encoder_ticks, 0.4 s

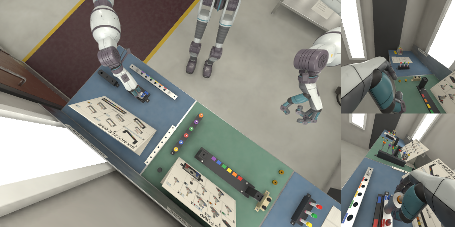R joints 66 65 -55 94 91 -56 -27, 707 -385 977, -1 2 -100, 70 71 1, 42, tips 20 23 153, 34 85 154, 9 86 154. L joints 85 70 -62 119 37 -86 128, 732 405 1215, 60 -22 -76, -35 -94 0, 25, tips 24 -27 133, 25 -89 136, 9 -55 93. Torso joints 530. Base. Camera 990 -75 2014, -18 -6 -98, -25 97 -1
2794,2787,1428,3114,3083,1416,1746,42,20,23,153,34,85,154,9,86,154,3010,2840,1346,3405,2473,1064,3499,25,24,-27,133,25,-89,136,9,-55,93,530,0,0,2048

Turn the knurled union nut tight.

2779,2814,1414,3210,2826,1455,2192,27,25,60,143,31,66,148,8,69,148,3009,2840,1346,3405,2473,1064,3499,24,24,-26,133,25,-89,136,9,-55,93,530,0,0,2048
